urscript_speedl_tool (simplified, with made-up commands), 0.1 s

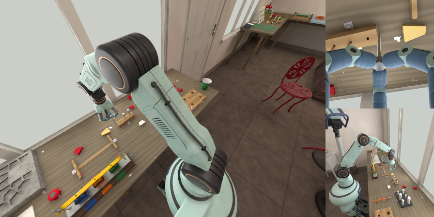R -325 560 389, -1 100 1, -100 -1 -5, 9, tips 0 -13 132, 11 6 132, -10 6 132. Base. Camera 725, 0 78 63, 100 0 0

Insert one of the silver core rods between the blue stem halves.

speedl(in_tool([0.215, 0.042, -0.075, -0.05, 0.06, -0.14]), a=5)
rq_move(255)
set_thumb([0.000, 0.000, 0.000])
set_index([0.000, 0.000, 0.000])
set_middle([0.000, 0.000, 0.000])
set_base([0.000, 0.000, 0.00])
